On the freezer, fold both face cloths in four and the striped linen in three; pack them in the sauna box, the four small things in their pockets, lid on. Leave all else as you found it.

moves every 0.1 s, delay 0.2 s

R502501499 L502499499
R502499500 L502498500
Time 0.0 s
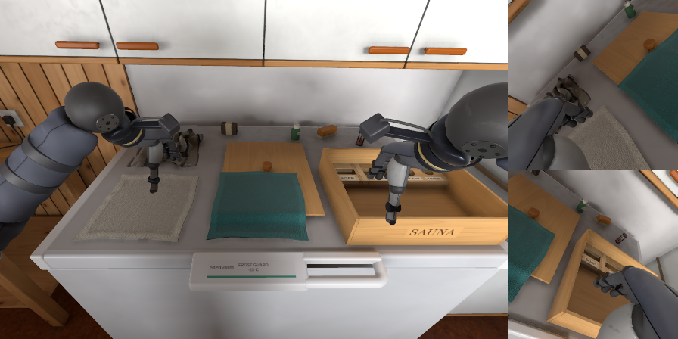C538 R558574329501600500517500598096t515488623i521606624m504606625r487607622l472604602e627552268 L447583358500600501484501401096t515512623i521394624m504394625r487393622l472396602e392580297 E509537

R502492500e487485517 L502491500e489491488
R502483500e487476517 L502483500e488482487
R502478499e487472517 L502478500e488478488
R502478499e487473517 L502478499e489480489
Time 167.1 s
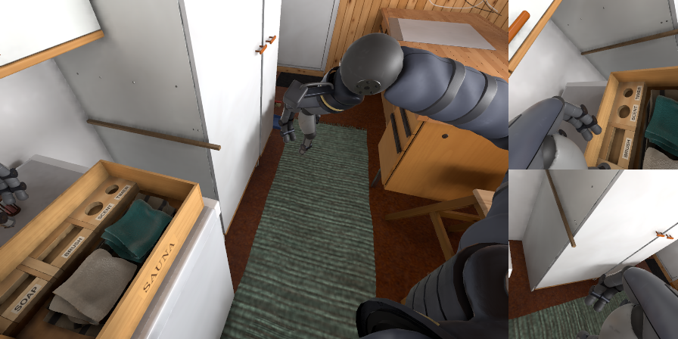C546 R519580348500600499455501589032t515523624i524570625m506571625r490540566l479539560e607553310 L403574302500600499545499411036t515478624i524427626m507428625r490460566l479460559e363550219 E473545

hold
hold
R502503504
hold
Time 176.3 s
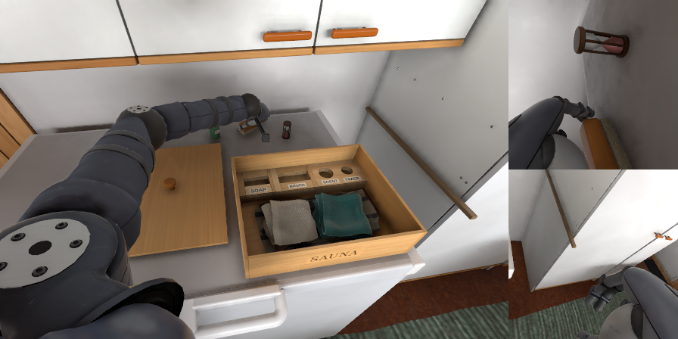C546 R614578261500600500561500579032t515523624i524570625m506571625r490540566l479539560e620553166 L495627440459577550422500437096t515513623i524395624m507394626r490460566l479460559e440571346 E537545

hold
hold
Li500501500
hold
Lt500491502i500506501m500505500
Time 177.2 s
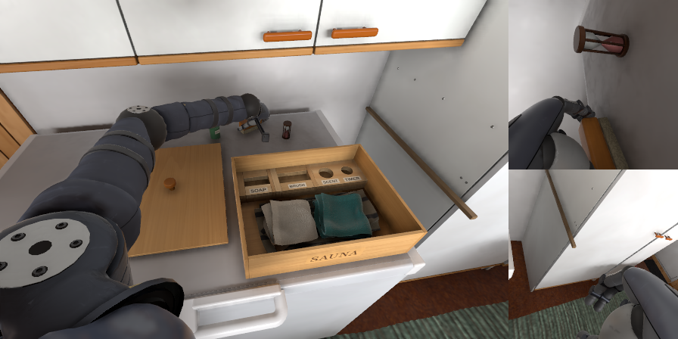C546 R614578261500600500561500579032t515523624i524570625m506571625r490540566l479539560e620553166 L495627440459577550422500437093t515507624i524400625m507398625r490460566l479460559e440571346 E537545

hold
Lm500505500
Lm500505500
Lm500505500
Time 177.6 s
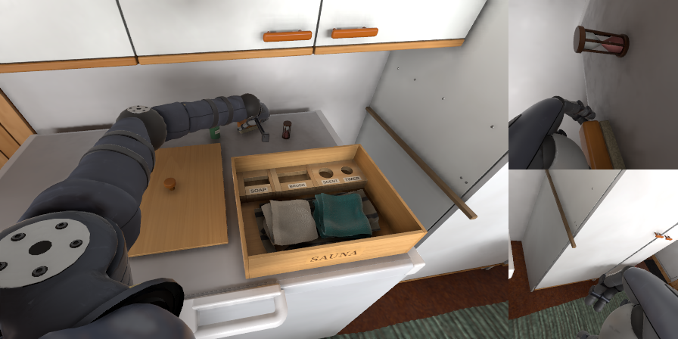C546 R614578261500600500561500579032t515523624i524570625m506571625r490540566l479539560e620553166 L495627440459577550422500437092t515508624i524399625m507402625r490460566l479460559e440571346 E537545

Lm500505500
Lm500505500
Lm500505500
Lm500505500
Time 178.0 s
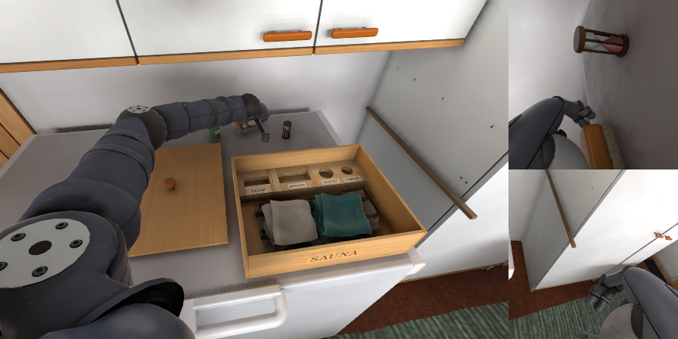C546 R614578261500600500561500579032t515523624i524570625m506571625r490540566l479539560e620553166 L495627440459577550422500437090t515508624i524399625m507408625r490460566l479460559e440571346 E537545

Lm500505500
Lm500505500
Lm500505500
Lm500505500
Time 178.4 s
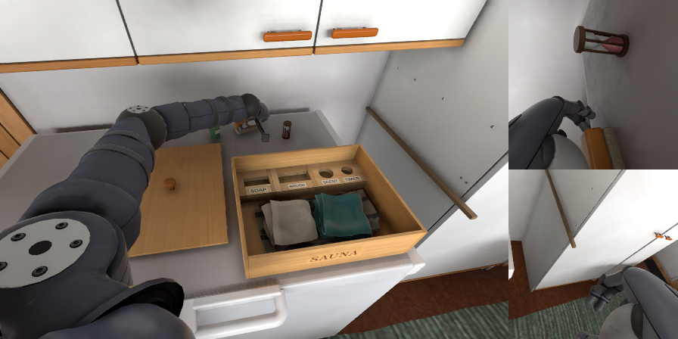C546 R614578261500600500561500579032t515523624i524570625m506571625r490540566l479539560e620553166 L495627440459577550422500437087t515508624i524399625m507414625r490460566l479460559e440571346 E537545

Lm500505500
Lm500505500
Lm500506500
Lm500506500
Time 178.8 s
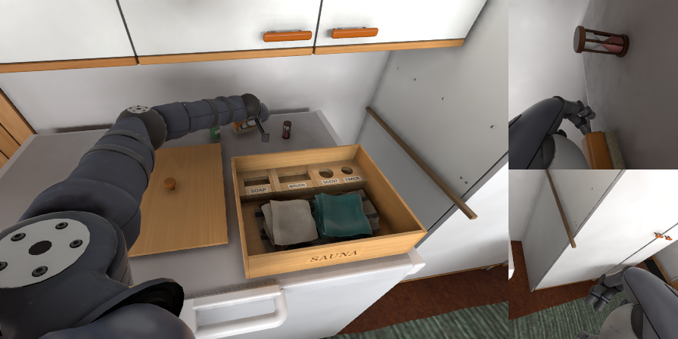C546 R614578261500600500561500579032t515523624i524570625m506571625r490540566l479539560e620553166 L495627440459577550422500437084t515508624i524399625m507421626r490460566l479460559e440571346 E537545

Lm500506500
Lm500506499
Lm500506499
Lm500505500
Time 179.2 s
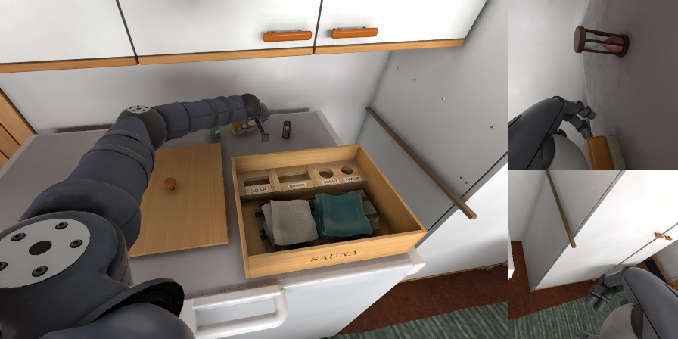C546 R614578261500600500561500579032t515523624i524570625m506571625r490540566l479539560e620553166 L495627440459577550422500437080t515508624i524399625m507428626r490460566l479460559e440571346 E537545

Lm500505500
Lm500505500
Lm500505500
Lm500505500
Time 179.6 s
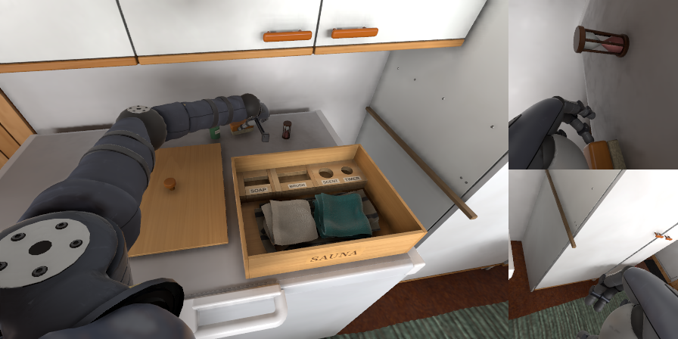C546 R614578261500600500561500579032t515523624i524570625m506571625r490540566l479539560e620553166 L495627440459577550422500437077t515508624i524399625m507434625r490460566l479460559e440571346 E537545

Lm500505500
Lm500505500
Lm500505500
Lm500506500
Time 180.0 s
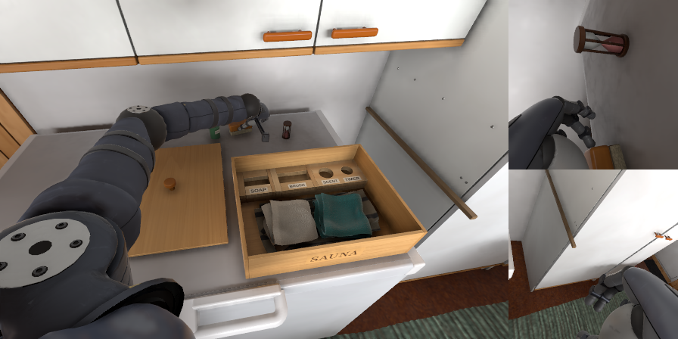C546 R614578261500600500561500579032t515523624i524570625m506571625r490540566l479539560e620553166 L495627440459577550422500437074t515508624i524399625m507440625r490460566l479460559e440571346 E537545

Lm500506500
Lt500494502i500503501m499502499
Lt500486502i500507501m499503497r500500498l500500498
Lt500480502i500510501m499505496r500500497
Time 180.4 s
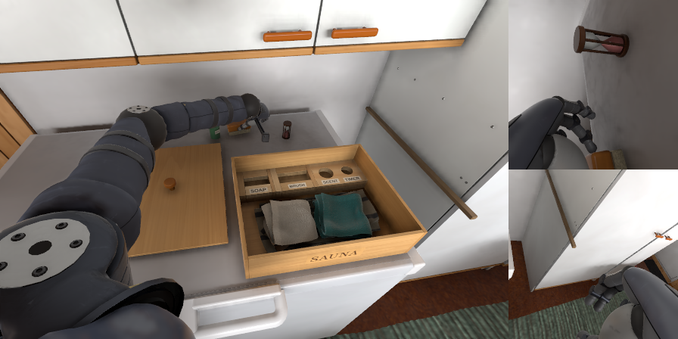C546 R614578261500600500561500579032t515523624i524570625m506571625r490540566l479539560e620553166 L495627440459577550422500437071t515508624i524399625m507446626r490460566l479460559e440571346 E537545

Lt500483501m500505497r500500497l501500497
Lt500490500i500505500m500504498r500500497
Lt500494499i500504500m500504499r500500497l501500498
L500494498t500496499r500500497l500500498
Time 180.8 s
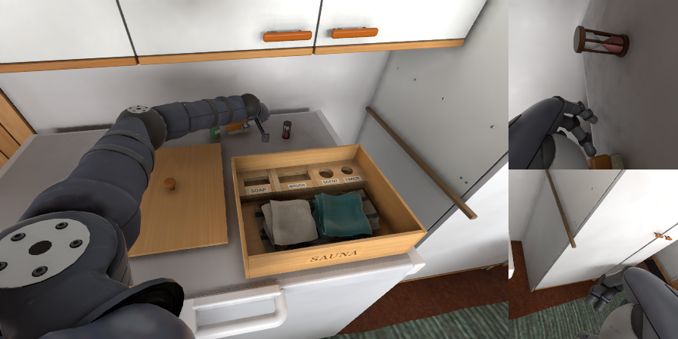C546 R614578261500600500561500579032t515523624i524570625m506571625r490540566l479539560e620553166 L495627440459577550422500437045t515490626i524409626m506452622r490460563l479460557e440571346 E537545

L501484495500501500500t500493498i499509499m500503500r500500497l500500498
L506478484500503500500t500488497i499514499r500500497l500500498
L513478467500506500500t501487497i500513498r500499497l500499498
L513483465500506500500t500495500i501500500m500493504r500500507l500501506
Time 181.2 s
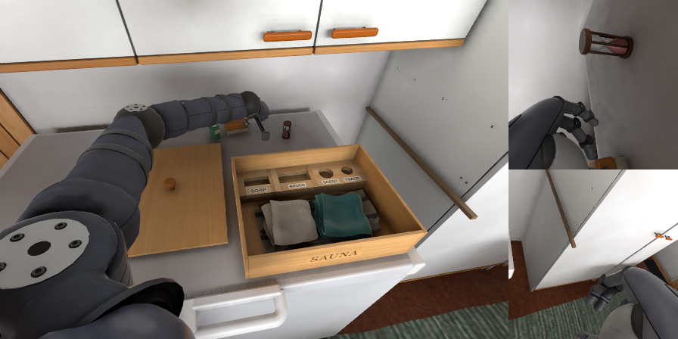C546 R614578261500600500561500579032t515523624i524570625m506571625r490540566l479539560e620553166 L495624439460577550422500437032t515482625i523415626m506456621r490460560l479460554e439569346 E537545

L507492481t499499501i501504500
Lt499499501
Lt499496501
Lt500495500i500505500
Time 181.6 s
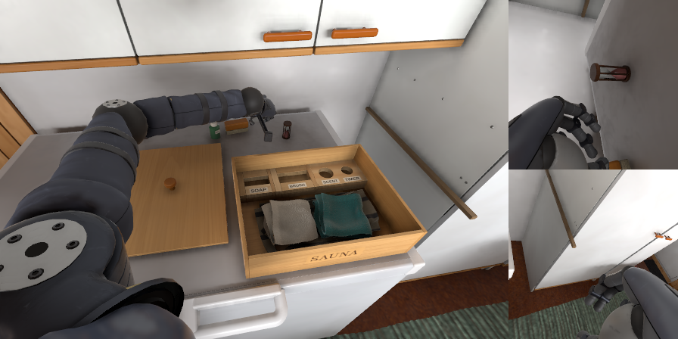C546 R614578261500600500561500579032t515523624i524570625m506571625r490540566l479539560e620553166 L500617428463576553418500443020t516473624i524424625m506451625r491460564l479461558e432567346 E537545

Lt500494500i500504500
Lt500494500i500505500
Lt500495500i500505500
Lt500495500i500505500
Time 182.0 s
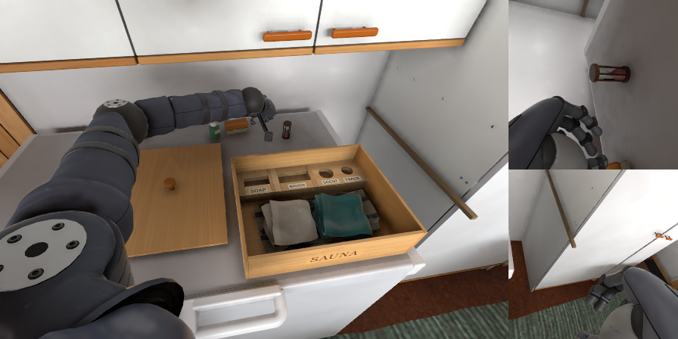C546 R614578261500600500561500579032t515523624i524570625m506571625r490540566l479539560e620553166 L500617428463577553418500443012t515467624i524432625m506450625r490460566l479461560e432567345 E537545

Lt500495500i500505500
Lt500503500m500490500
L498500500500497498500t500514500i500494500m500481500
L496499501501494495500t500523500i500484500m500476500
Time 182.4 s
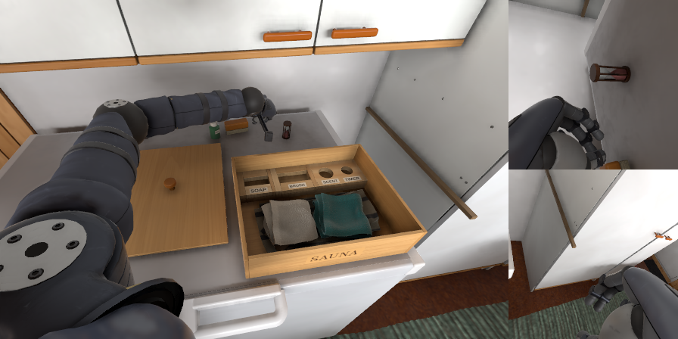C546 R614578261500600500561500579032t515523624i524570625m506571625r490540566l479539560e620553166 L500617428463577553418500443003t515461625i524438625m506450625r490460566l479461560e432567345 E537545

L494499502502490493500t500524500i500479500m500476500
L493500503501487491500
L492499504501486489500
L491499504502486489500
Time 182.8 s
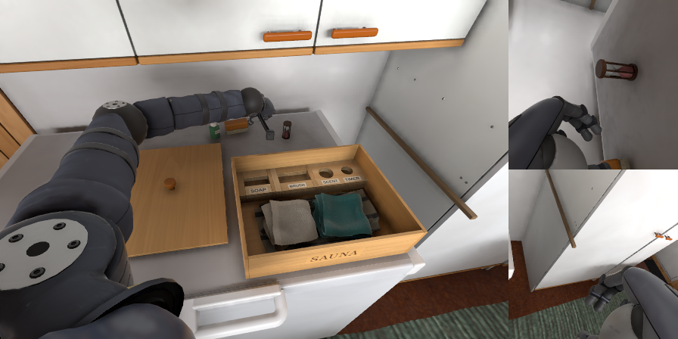C546 R614578261500600500561500579032t515523624i524570625m506571625r490540566l479539560e620553166 L499617429464578551422504438036t515478625i524427626m506428625r490460566l479461560e431567345 E537545

L491499504502486490500
L491498504502485490500
L491499504501485490500
L491499504501486490500
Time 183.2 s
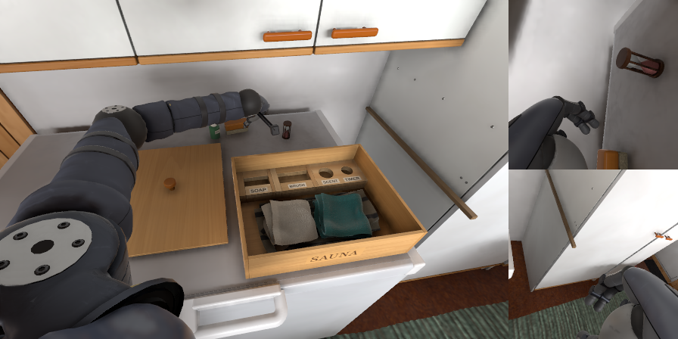C546 R614578261500600500561500579032t515523624i524570625m506571625r490540566l479539560e620553166 L495617431467583544441518421058t515490625i524417625m506416625r490460566l479461560e431569344 E537545

L492499504502486489500
L492499504502486489500
L491499504502486490500
L490499504501486490500
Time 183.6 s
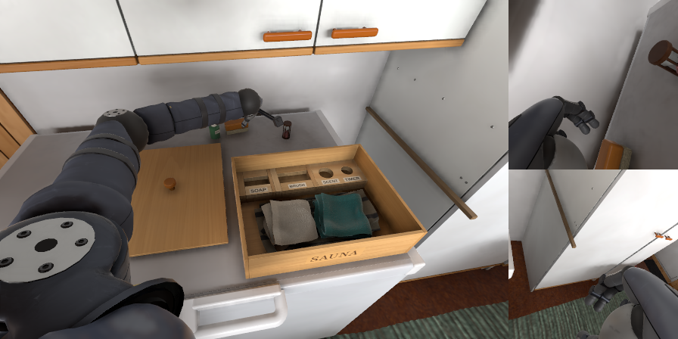C546 R614578261500600500561500579032t515523624i524570625m506571625r490540566l479539560e620553166 L492616433471587539461527412058t515490625i524417625m506416625r490460566l479461560e431571344 E537545

L490499504501485490500e503499501
L491499504502485490500e503498501
L491499504502486490500
L490499503501486490500
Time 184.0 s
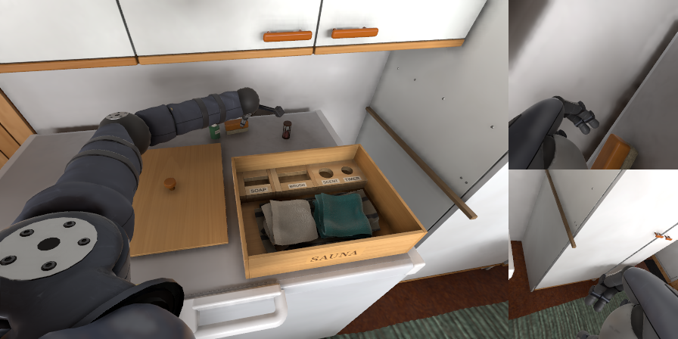C546 R614578261500600500561500579032t515523624i524570625m506571625r490540566l479539560e620553166 L487616435478591535489533406058t515490625i524417625m506416625r490460566l479461560e432572344 E537545

L490499503501486490500
L490499504502487490500
L490499505502490492500
L490499505501493495500
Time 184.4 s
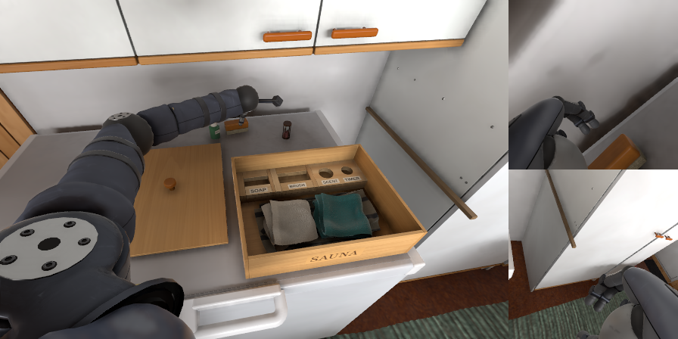C546 R614579261500600500561500579032t515523624i524570625m506571625r490540566l479539560e620553166 L483616437485593533515535408058t515490625i524417625m506416625r490460566l479461560e433573344 E537545

L493499502
hold
L499500499500500500500
hold
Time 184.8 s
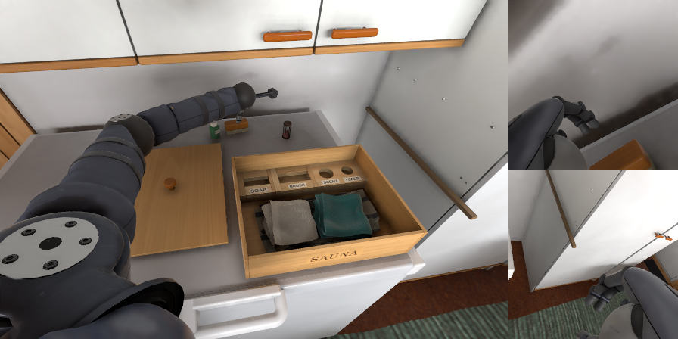C546 R614578261500600500561500579032t515523624i524570625m506571625r490540566l479539560e620553166 L480615439489594533528534410058t515490625i524417625m506416625r490460566l479461560e433574344 E537545

L500501499
L501508499
L502516499
L502521499
L501522499
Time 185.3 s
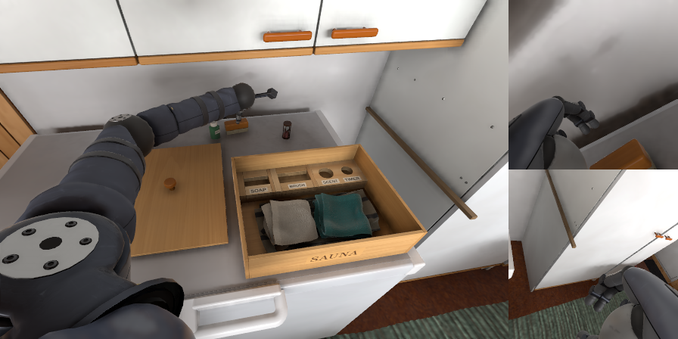C546 R614578261500600500561500579032t515523624i524570625m506571625r490540566l479539560e620553166 L480616439490594533528534410058t515490625i524417625m506416625r490460566l479461560e433574344 E537545

L500521498
L500517498
L499509499
L499503499
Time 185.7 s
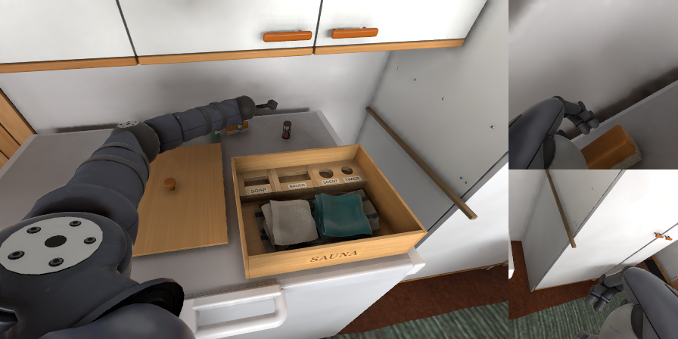C546 R614578261500600500561500579032t515523624i524570625m506571625r490540566l479539560e620553166 L480625439489594532528534410058t515490625i524417625m506416625r490460566l479461560e435578343 E537545

L500500499
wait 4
L500499499
hold
hold
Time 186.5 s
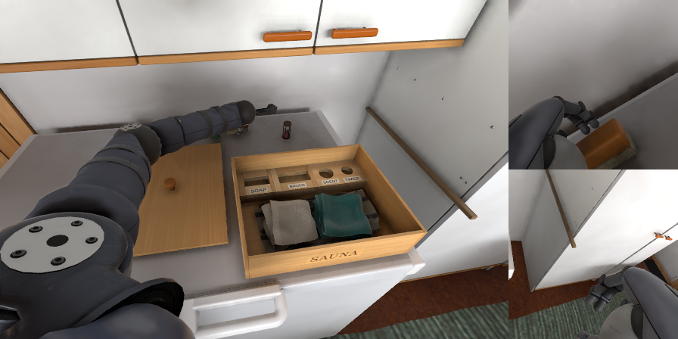C546 R614578261500600500561500579032t515523624i524570625m506571625r490540566l479539560e620553166 L480628439489594533528534410058t515490625i524417625m506416625r490460566l479461560e436579343 E537545

hold
Lt500493500i500505500m500505500
hold
Li500505500m500505500
Lt500496500i500505500m500505500
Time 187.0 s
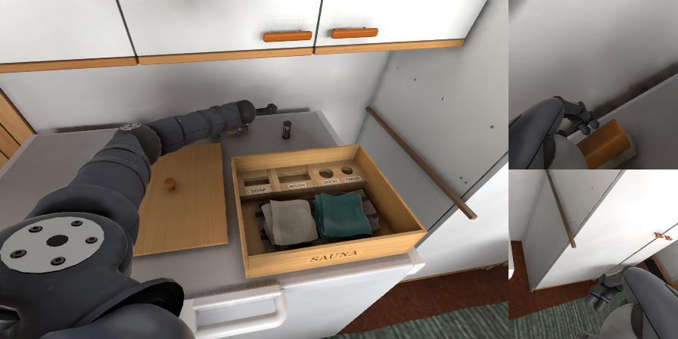C546 R614578261500600500561500579032t515523624i524570625m506571625r490540566l479539560e620553166 L480628439489594533528534410056t515488625i524418625m506417625r490460566l479461560e436579343 E537545

Lt500496500i500505500m500505500
Lt500496500i500505500m500505500
Lt500496500i500505500m500505500
Lt500495500i500505500m500505500
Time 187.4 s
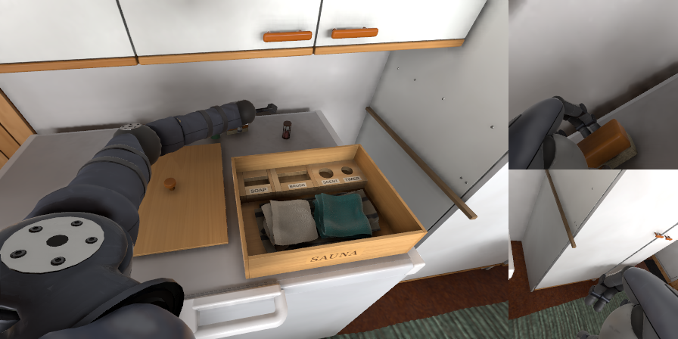C546 R614578261500600500561500579032t515523624i524570625m506571625r490540566l479539560e620553166 L480628439489594533528534410040t515481625i524426625m506425625r490460566l479461560e436579343 E537545

Lt500495500i500505500m500505500
Lt500497499i500501499m500501499
Lt500490498i499504499m500503499r500499499l500499499
Lt501484496i499507499m500506498r500500497l501500497
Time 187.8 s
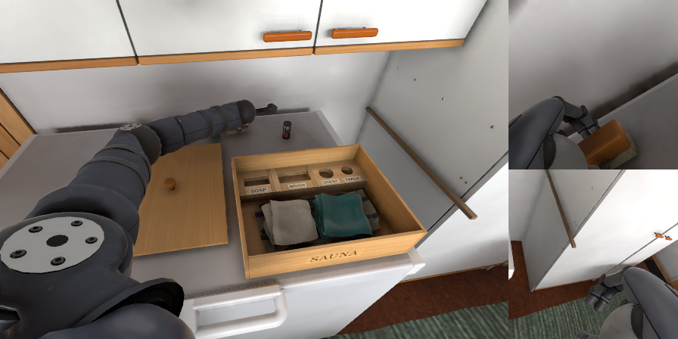C546 R614578261500600500561500579032t515523624i524570625m506571625r490540566l479539560e620553166 L480628439489594533528534410034t515478625i524430626m506429626r490460566l479461560e436579343 E537545

Lt501482495i499508498m500508497l501500497
Lt502482495i499510498m500509497r500500497l501500497
L501496498r500500497l500500497
L502486496
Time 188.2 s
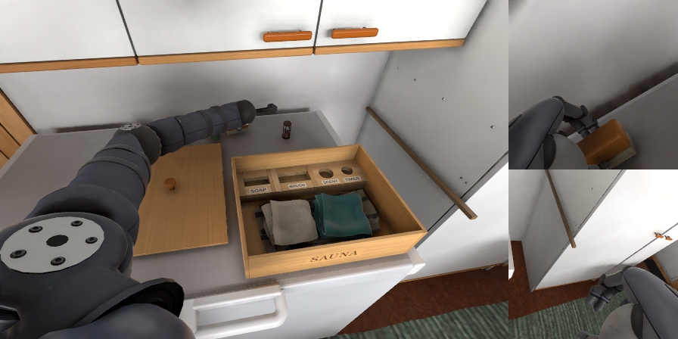C546 R614578261500600500561500579032t515523624i524570625m506571625r490540566l479539560e620553166 L480628439489594533528534410031t515476624i524430625m506430625r491460563l479461557e436579343 E537545

L507479488r499500497l500500498e492489501
L516479474499501500500e490489500
L523481463499502500500r500499497l500499498e491493499
L525482459499502500500e493495499
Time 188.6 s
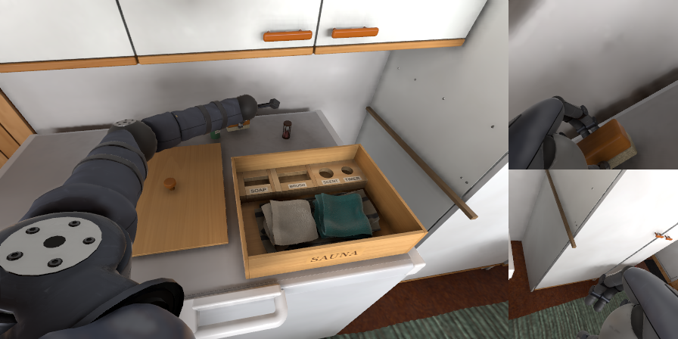C546 R614578261500600500561500579032t515523624i524570625m506571625r490540566l479539560e620553166 L483622435490594533528534410031t515476624i524430625m506430625r490460560l479461554e434576343 E537545

L526483459499503500500e497496500
L526483460r500499499l500499499e501496501
L525482460499502500500
L525482460499502500500
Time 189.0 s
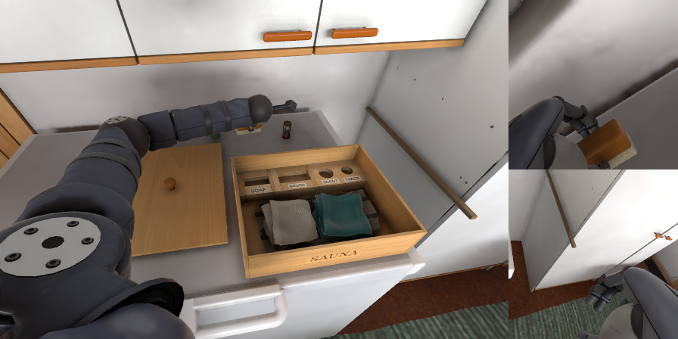C546 R614578261500600500561500579032t515523624i524570625m506571625r490540566l479539560e620553166 L494614418491594532525533409031t515476624i524431625m506430625r491459557l479460552e431575343 E537545

L526482460499502499500r499499499l500499499
L526483459498503500500
L526483459498503500500e516496505
L526484458499503500500e519497505
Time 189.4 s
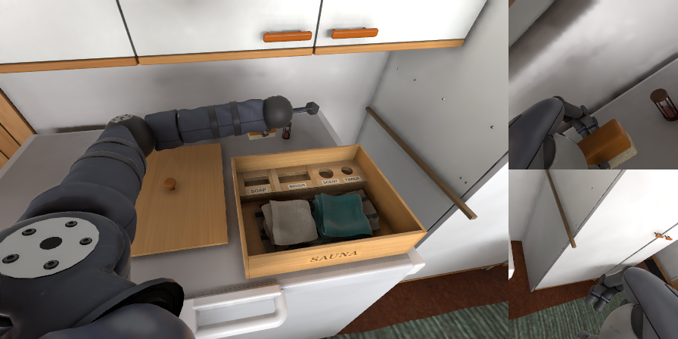C546 R614579261500600500561500579032t515523624i524570625m506571625r490540566l479539560e620553166 L505606401493595531522532408031t515476624i524431625m506430625r490458556l478459551e434574344 E537545

L526488458499503500500e522498505
L526493458498503500500
L525500459498503500500
L525511461e527501502
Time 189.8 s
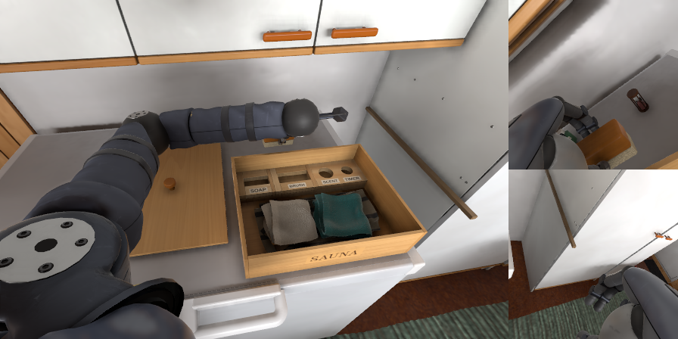C546 R614578261500600500561500579032t515523624i524570625m506571625r490540566l479539560e620553166 L516599383494595530518531406031t515476624i524431625m506430625r490458556l478458551e442573346 E537545

L520519469499501500500e522493503
L511519483
L504515493
L500508498
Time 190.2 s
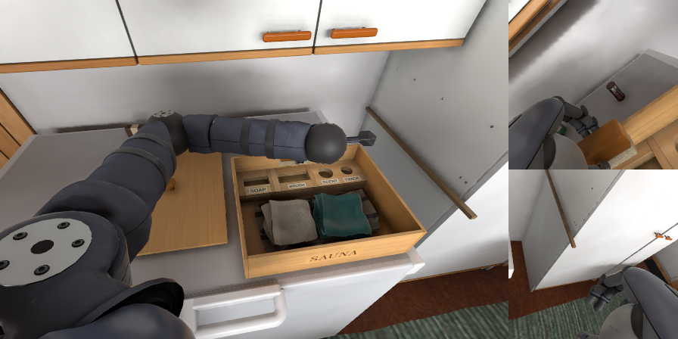C546 R614579261500600500561500579032t515523624i524570625m506571625r490540566l479539560e620553166 L526605368495596529515529406031t515476624i524431625m506430625r490458556l478458551e452573347 E537545

hold
hold
hold
L499507498506500498500
